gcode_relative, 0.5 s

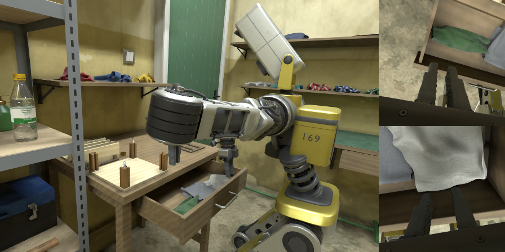R 246 -77 764, -19 0 -98, 6 -100 -1, 28. L 287 280 917, 1 -6 -100, 10 -99 6, 14. Base. Camera -130 791 1182, 57 -79 -22, -80 -59 6

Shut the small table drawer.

T1 G91 G1 X-8.3 Y25.0 Z23.9 A3.8 B-2.4 C14.1 S28.3
